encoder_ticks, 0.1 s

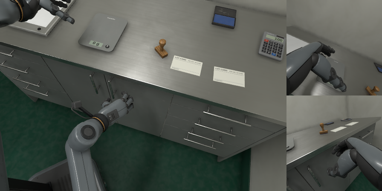R joints 30 31 -70 117 -17 -58 123, 479 126 901, 23 72 -65, 97 -19 12, 48, tips 17 17 123, 27 80 125, 6 84 125, -16 84 121. L joints -34 72 59 143 -132 82 -57, 445 384 1136, 81 -15 -57, -20 -98 -2, 96, tips 17 13 122, 29 -106 124, 6 -107 125, -18 -107 121. Torso joints 628. Camera 409 -226 1546, 23 43 -87, 89 -45 2
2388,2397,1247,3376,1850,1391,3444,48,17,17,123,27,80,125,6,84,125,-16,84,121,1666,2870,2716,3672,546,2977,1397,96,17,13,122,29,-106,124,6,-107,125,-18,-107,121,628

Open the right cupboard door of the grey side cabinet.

2406,2265,1221,3286,1856,1259,3462,57,17,10,124,27,83,125,6,85,125,-16,83,121,1665,2868,2715,3672,544,2975,1397,96,17,13,122,29,-106,124,6,-107,125,-18,-107,121,629
